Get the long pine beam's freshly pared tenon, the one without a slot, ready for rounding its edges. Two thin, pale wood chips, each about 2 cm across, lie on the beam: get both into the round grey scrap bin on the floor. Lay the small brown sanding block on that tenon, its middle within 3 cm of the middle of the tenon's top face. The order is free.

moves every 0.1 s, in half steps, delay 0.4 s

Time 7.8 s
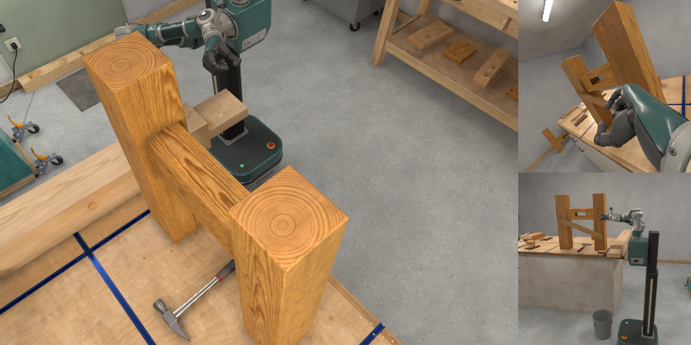C556 R485718488569533435444467424014t517526607i517567608m506543574r490540566l479539560e390735557

R555530476507498525500t501504500
R539520485503498518500t501505500
R521508494502498509500t500504498i501496498r500500499
R507502500t501510496i502489495m500500497r500500497l501500497
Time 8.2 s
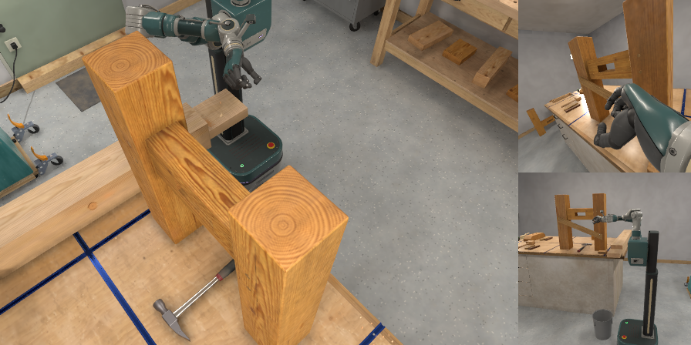C556 R500728480559553439455459421015t517524607i518565608m506543574r490540566l478539560e405718555

Rt500501500i500500501m500501500r500500499l501500500
Rm500500501r500500501l500500501
hold
Rm500500501
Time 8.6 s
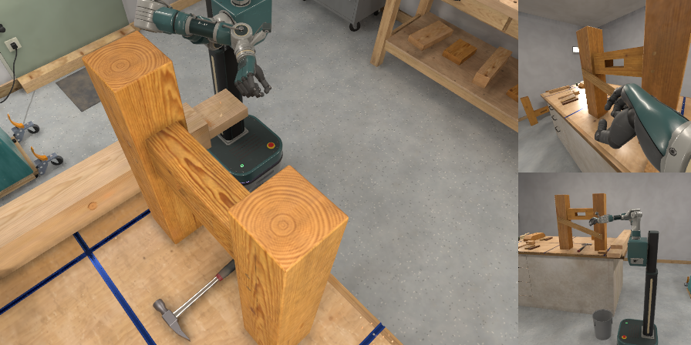C556 R505731478555559441459457420006t518531605i519560605m506543573r490540565l479539559e411714554

hold
R500496507
hold
hold
hold
